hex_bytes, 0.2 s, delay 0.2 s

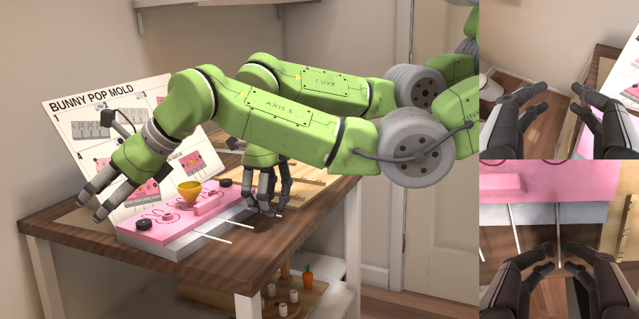R 31 362 837, 0 100 0, 60 0 80, 15, tips 18 -15 146, 18 16 146, -18 15 147, -18 -15 146. L -250 272 697, -73 67 13, 19 1 98, 37, tips 19 26 146, 18 -26 147, -18 -26 146, -18 26 146. Base. Camera 396, -2 30 95, 100 7 0

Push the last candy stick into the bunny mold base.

7FE7F8813800800800F3B80081580080080080080080080080081E801800800800800800800B4F800800800800800800800800800800800800800800800
